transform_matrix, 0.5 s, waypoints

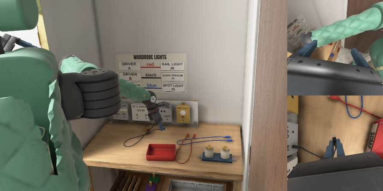R 805 -547 67, 1 -31 -95, -100 -1 0, 10. L 445 15 645, 4 -87 -50, -94 13 -32, 110. Base. Camera -747 -283 893, 93 -10 -36, -14 -99 -7
right matrix: 0.013 -1.000 0.007 0.805 -0.952 -0.014 -0.306 -0.547 0.307 -0.003 -0.952 0.067; gripper: 0.010
left matrix: -0.341 -0.939 0.044 0.445 -0.479 0.133 -0.868 0.015 0.809 -0.317 -0.495 0.645; gripper: 0.110
base: 0.000 0.000 0.000

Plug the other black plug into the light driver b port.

right matrix: 0.567 -0.802 0.185 0.881 -0.764 -0.597 -0.245 -0.479 0.307 -0.003 -0.952 0.082; gripper: 0.000
left matrix: -0.341 -0.939 0.044 0.446 -0.480 0.133 -0.867 0.015 0.809 -0.317 -0.496 0.645
